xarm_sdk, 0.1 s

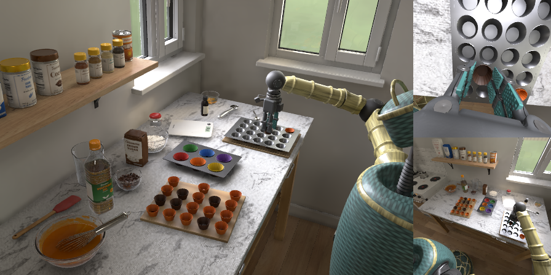R 684 -421 97, 1 0 -100, 0 -100 0, 37. Base. Camera 18 1096 913, 49 -73 -48, -82 -57 4
arm.set_servo_cartesian([684.2, -420.5, 96.9, -179.9, -0.5, -0.2])
arm.set_gripper_position(280)
base.move(0.0, 0.0, 0.0)

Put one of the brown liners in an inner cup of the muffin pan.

arm.set_servo_cartesian([676.8, -471.9, 93.9, -179.9, -0.5, -1.5])
arm.set_gripper_position(269)
base.move(0.1, 0.0, 0.0)
